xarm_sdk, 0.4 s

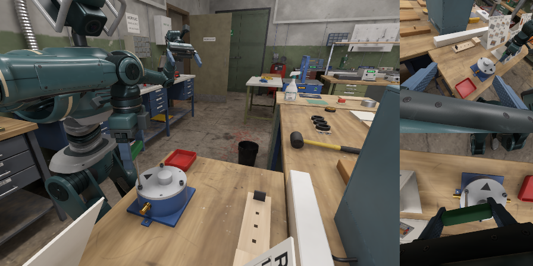R 303 -238 194, 0 -1 -100, -12 99 -1, 79. L 348 192 394, 45 -74 -50, -83 -56 8, 110. Base. Camera 534 -627 443, -14 90 -40, 99 16 0
right.set_servo_cartesian([303.0, -238.4, 194.5, -179.3, 0.1, -173.1])
right.set_gripper_position(614)
left.set_servo_cartesian([348.4, 192.4, 394.3, 171.5, -59.4, -48.6])
left.set_gripper_position(850)
base.move(0.0, 0.0, 0.0)

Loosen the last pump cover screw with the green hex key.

right.set_servo_cartesian([302.8, -237.6, 194.9, -179.7, 0.1, -220.4])
right.set_gripper_position(539)
left.set_servo_cartesian([348.5, 192.6, 394.3, 171.4, -59.4, -48.6])
base.move(0.1, 0.1, 0.0)
